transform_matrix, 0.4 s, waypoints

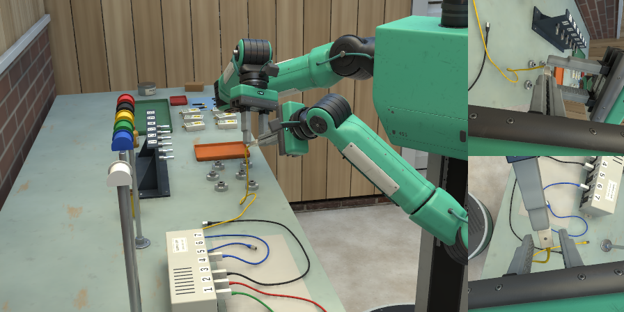R 430 -308 223, 41 32 -86, 90 -29 32, 36. L 435 -277 229, -11 -87 -47, -42 -39 82, 2. Camera 1476 521 700, -71 -61 -36, -64 77 -3
right matrix: 0.151 0.901 0.406 0.430 0.902 -0.294 0.317 -0.308 0.405 0.318 -0.857 0.223; gripper: 0.036
left matrix: 0.900 -0.422 -0.110 0.435 -0.289 -0.389 -0.875 -0.277 0.326 0.819 -0.472 0.229; gripper: 0.002

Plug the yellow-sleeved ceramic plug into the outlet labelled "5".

right matrix: 0.130 0.901 0.413 0.430 0.885 -0.293 0.362 -0.308 0.447 0.319 -0.836 0.221
left matrix: 0.770 -0.630 -0.107 0.435 -0.373 -0.308 -0.875 -0.276 0.518 0.713 -0.472 0.229; gripper: 0.000
